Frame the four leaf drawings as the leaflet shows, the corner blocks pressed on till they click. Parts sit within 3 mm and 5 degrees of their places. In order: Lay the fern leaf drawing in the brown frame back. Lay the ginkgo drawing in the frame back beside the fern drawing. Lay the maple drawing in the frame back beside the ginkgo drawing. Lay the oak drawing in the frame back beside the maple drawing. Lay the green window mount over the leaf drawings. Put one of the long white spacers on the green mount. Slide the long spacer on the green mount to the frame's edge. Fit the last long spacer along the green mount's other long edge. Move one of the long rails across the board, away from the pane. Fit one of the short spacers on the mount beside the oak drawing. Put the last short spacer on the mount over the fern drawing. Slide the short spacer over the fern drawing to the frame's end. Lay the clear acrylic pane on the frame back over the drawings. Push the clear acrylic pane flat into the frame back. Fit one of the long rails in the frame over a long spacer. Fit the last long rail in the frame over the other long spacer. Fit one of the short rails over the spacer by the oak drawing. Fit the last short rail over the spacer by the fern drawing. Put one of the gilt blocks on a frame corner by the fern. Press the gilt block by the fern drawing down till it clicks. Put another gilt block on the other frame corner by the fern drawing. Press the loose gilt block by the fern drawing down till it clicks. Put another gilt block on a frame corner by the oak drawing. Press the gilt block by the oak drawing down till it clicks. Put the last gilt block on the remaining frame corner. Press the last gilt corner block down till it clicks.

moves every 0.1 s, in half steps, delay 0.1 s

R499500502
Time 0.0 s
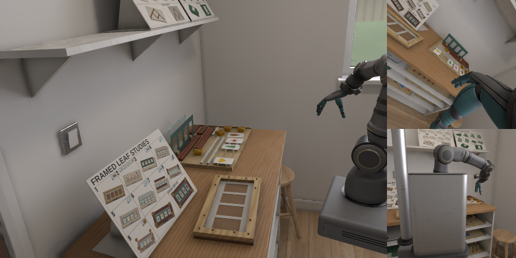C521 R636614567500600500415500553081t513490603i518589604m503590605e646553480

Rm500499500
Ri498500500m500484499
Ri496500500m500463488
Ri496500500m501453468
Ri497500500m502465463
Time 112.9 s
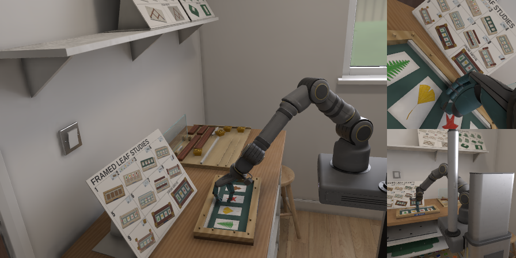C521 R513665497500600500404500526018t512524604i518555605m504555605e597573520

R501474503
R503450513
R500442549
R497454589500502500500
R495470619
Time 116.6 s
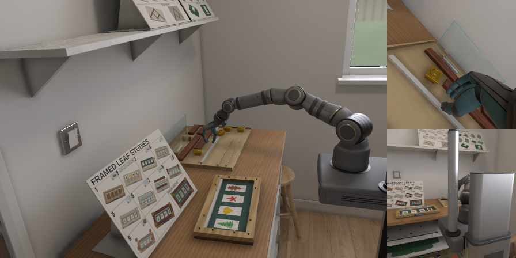C521 R507657618500600500406500533018t512524604i518555605m504555605e601596577

hold
hold
hold
R501516503
R503532504
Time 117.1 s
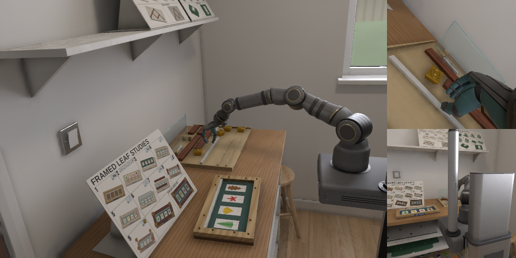C521 R507657618500600500406500533018t512524604i518555605m504555605e601596577

R503544504
R501544503
R500536500
R500528500
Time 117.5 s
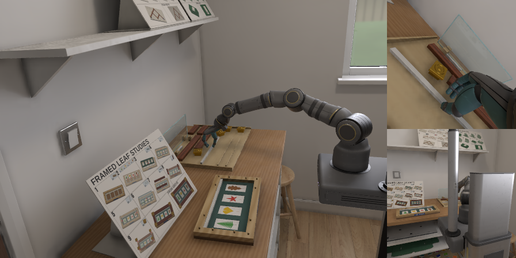C521 R507664618500600500406500533018t512524604i518555605m504555605e601599578

R500518500
hold
hold
hold
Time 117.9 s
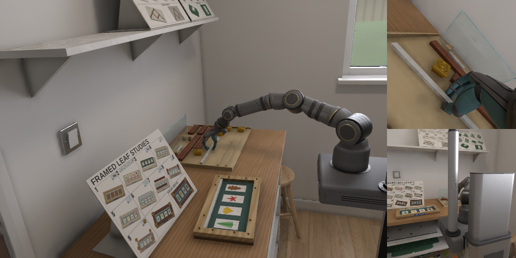C521 R507667618500600500406500533018t512524604i518555605m504555605e600601578

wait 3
Rt500504500i500496500m500496500
hold
Ri500495500m500495500
Rt500503500i500495500m500495500
Rt500503500i500495500m500495500
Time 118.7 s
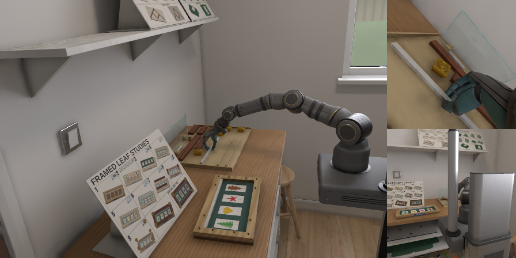C521 R507667618500600500406500533011t513528604i518551605m504551605e600601578

Rt500499500i499495500m500495500
Rt500502499i499498499m500500499
Rt501507498i499497498m500500499
R502490501
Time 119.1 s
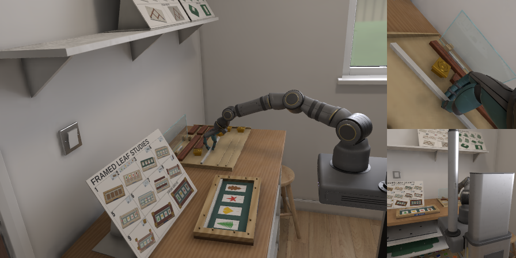C521 R507667618500600500406500533008t512527604i518547606m504547605e600601578

R500474500t501508498i500497499m500498499
R500460500t501506498i500496499
R500456500
R500466500
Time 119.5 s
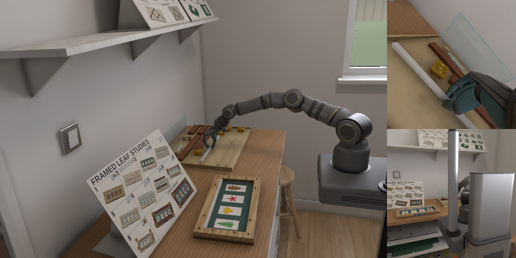C521 R507664618500600500406500533007t513529604i518548605m504548605e600599578

R502480501
hold
hold
R500498500
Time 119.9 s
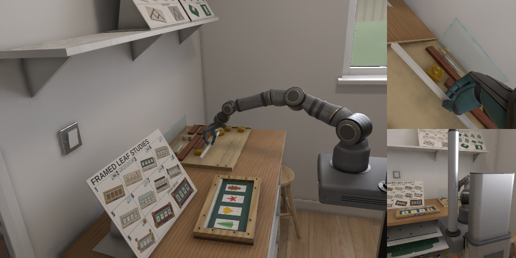C521 R507660618500600500406500533007t513529604i518548605m504548605e601597577

hold
R500498496e504500505
R505496473
R509492446
R515486413
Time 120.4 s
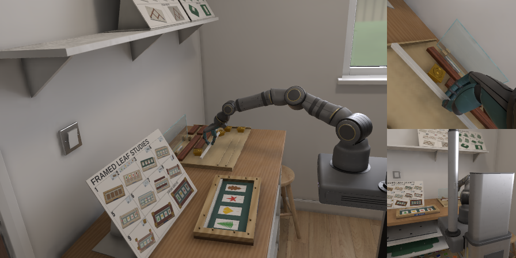C521 R507660616500600500406500533007t513529604i518548605m504548605e602596578

R520484391498498499500t500505499
R524484375498498499500
R524484371
R523484368500498500500
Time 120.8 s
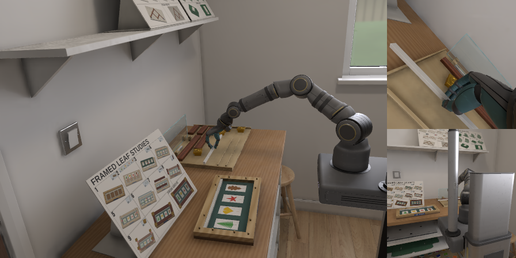C521 R510657598500600500405500532007t512529604i518548605m504548605e605583573

R523482368
R523484368
R525484369499498497500
R525486369499496497500
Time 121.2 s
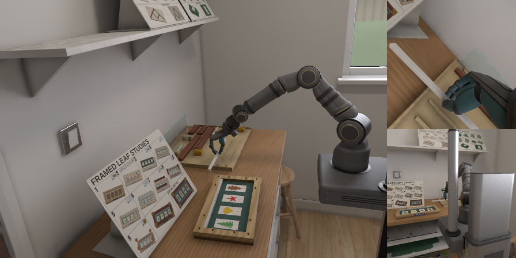C521 R514655576499600500405499532007t512529604i518548605m504548605e607570560

R523488368
R523490368e516470429
R523490368500498500500
R523492368
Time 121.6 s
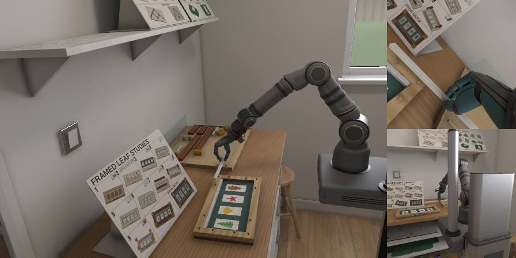C521 R518653554500600500405500530007t512529604i518548605m504548605e609564546

R523494368498498499500
R523496368498498499500
R522496370
R522498370500496500500
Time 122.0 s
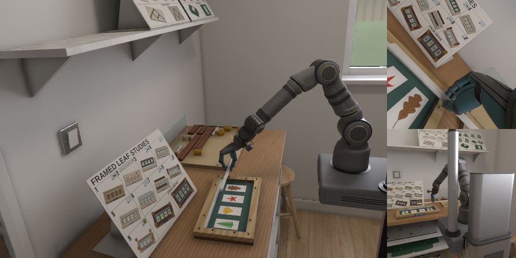C521 R522652532500600500404500529007t512529604i518548605m504548605e612561536

R523500368
R523500368
R524502371500498500500
R522508379
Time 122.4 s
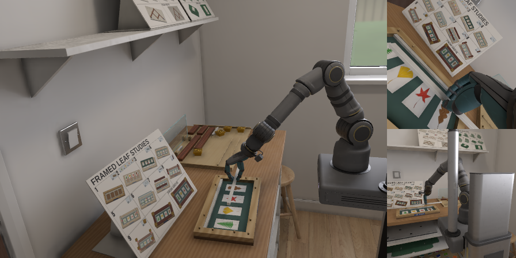C521 R525652509500600500404500528007t512529604i518548605m504548605e613560528

R520516391500496500500
R513532426
R507540461
R502532487498500499500
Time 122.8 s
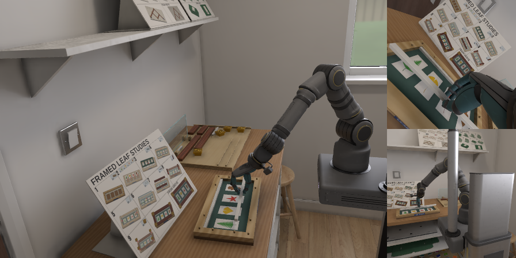C521 R529655492500600500404500526007t512529604i518548605m504548605e611562521

R501518498
hold
hold
hold
hold
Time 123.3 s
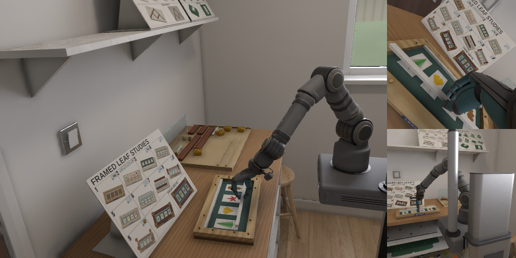C521 R529658491500600500404500526007t512529604i518548605m504548605e609564519

Rt499506499
hold
hold
hold
hold
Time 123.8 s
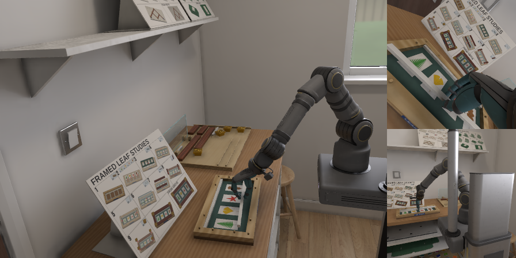C521 R529658491500600500404500526007t511529605i518547605m504548605e609564519

hold
R500498504t501506498m500498500
hold
hold
hold
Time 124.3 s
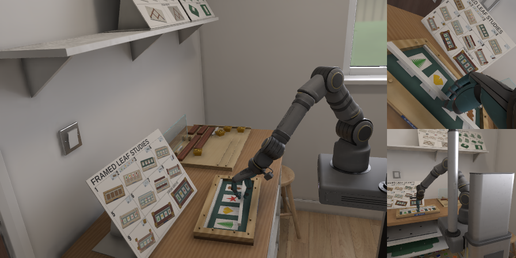C521 R529658492500600500404500526007t512529604i518547605m504549606e609564519

hold
R499502506507506499500
R497506510513510497500
R497514510
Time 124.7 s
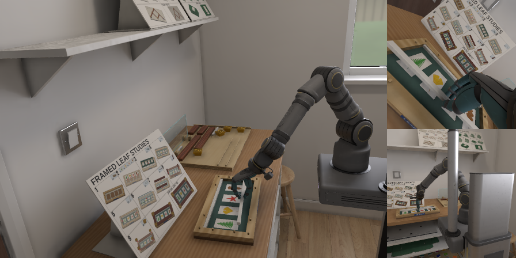C521 R529658492500600500404500527007t512529604i518547605m504549606e608564519

R499520506
R499516502503502499500
R500510500
R498504495
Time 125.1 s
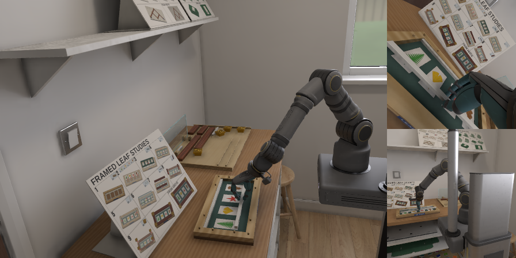C521 R528661493502600505405500530007t512529604i518547605m504548606e606566517

R496500494
R498500495
R499500497
R502506501495500502500
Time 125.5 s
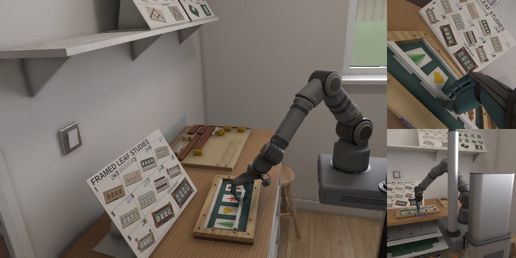C521 R528662492502600506405500531007t512529604i518547605m504548606e606567517

R501512503492500503500
R502516505489500503500
R501516507489500503500
hold
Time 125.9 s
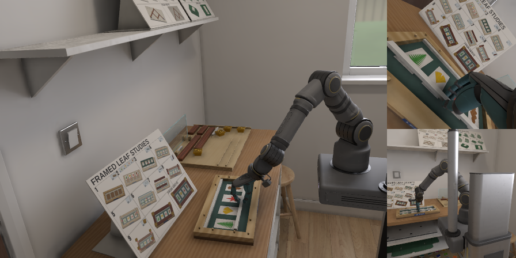C521 R528663492501600502405500531007t512529604i518547605m504549606e606567517

hold
hold
hold
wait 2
Rt501504499i500498499m500498499
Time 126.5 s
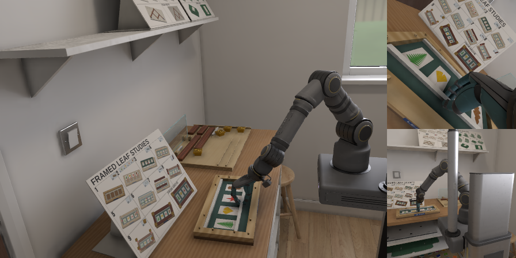C521 R528665492500600499405500531007t512529604i518547605m504548606e606567517

Rt500501500i500499500m500499500
Rt500499500i500501500m500501500
Rt499499500i500502500m500502500
Rt500498500i500502500m500503500
Rt500497500i500503500m500503500
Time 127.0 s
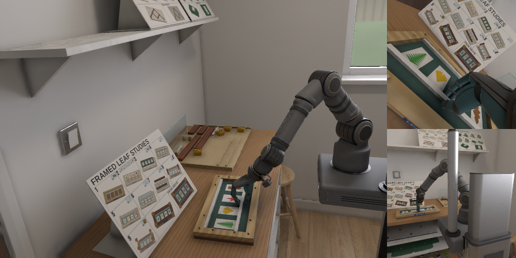C521 R528665492500600499405500531009t512527605i518549605m504550606e606567517

Rt500497500i500505500m500505500
hold
Rm500502500
hold
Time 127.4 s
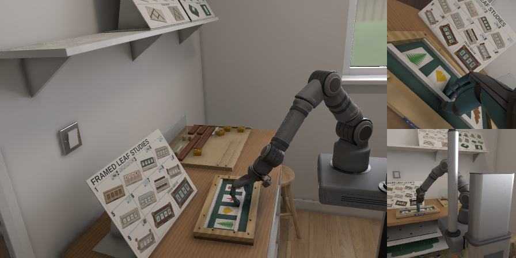C521 R528665492500600499405500531017t512524605i518553605m504554606e606567517

hold
Rm500500499
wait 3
R499488502500494500500
R499476502500490500500
R498472504500490500500
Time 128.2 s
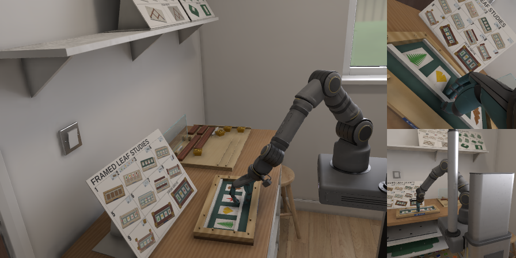C521 R528664492500600499404500530018t512524605i518554605m504555605e606566517

R495478504
R483488507
R470496510
R462500512
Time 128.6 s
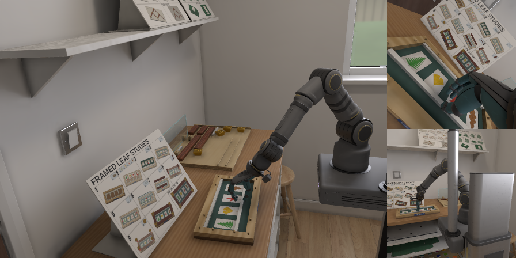C521 R527661493500600499403500526018t512524605i518554605m504555605e607565519

R460502513e472518510
R470508510500500500500
R483516507
R495522504
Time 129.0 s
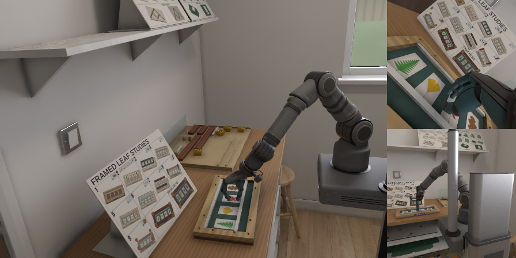C521 R521662494500600500404500526018t512524605i518554605m504555605e603568520

R501520503
R504514502
R507508499
R515502497
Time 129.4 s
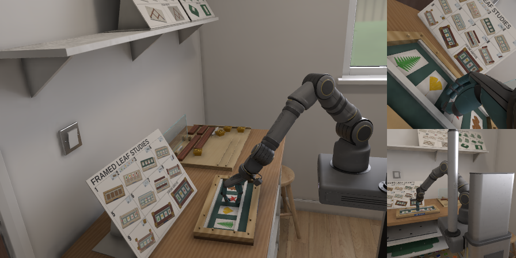C521 R521665494500600500404500526018t512524605i518554605m504555605e601569519

R526500493
R533498492
R535498493
R530498495
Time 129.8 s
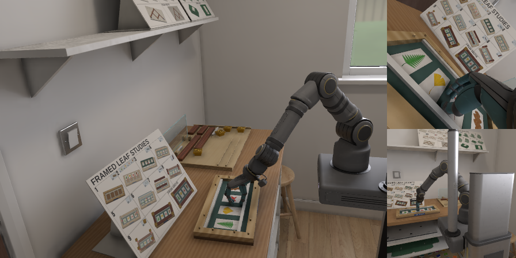C521 R525665493500600500404500526018t512524605i518554605m504555605e603568518

R520500497
R514500498
R512500499
hold
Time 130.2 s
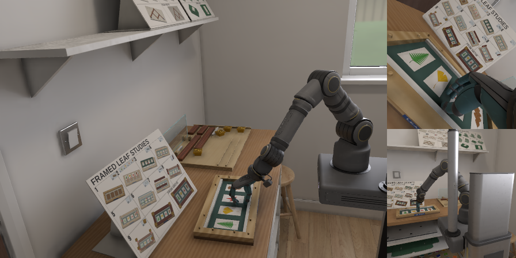C521 R528665492500600500404500526018t512524605i518554605m504555605e605566518

hold
R494498504t500498500
R486498506t500497500
R486498506
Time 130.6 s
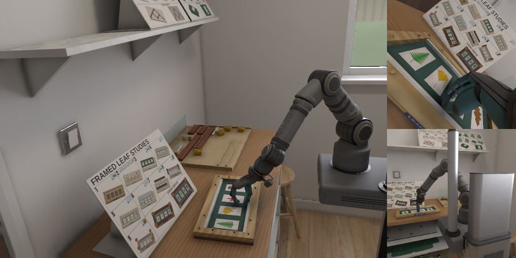C521 R528665492500600500403500526017t512525604i518554605m504555605e606566518

Rt500499500
hold
hold
Rt500501500
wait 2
R496472507t500494500i500506500m500506500
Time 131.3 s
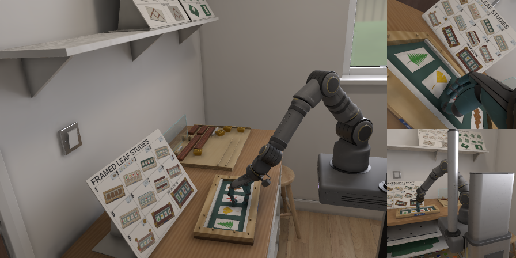C521 R527665493500600500404500526018t512524604i518554605m504555605e605567518

R491446518t500488500i500512500m500512500
R475438553500502500500i500511500
R464450587
R453466618501504498500
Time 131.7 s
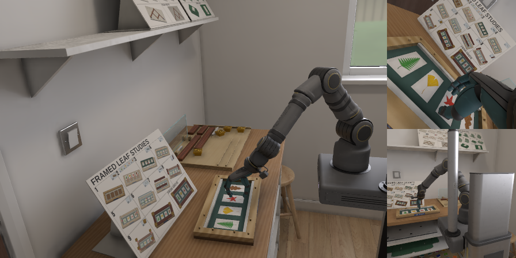C521 R525658497500600500404500527039t512514604i518565605m504565605e607565521

R450472629t500498500
R450476634500504500500
R450480634
R449484635502504501500
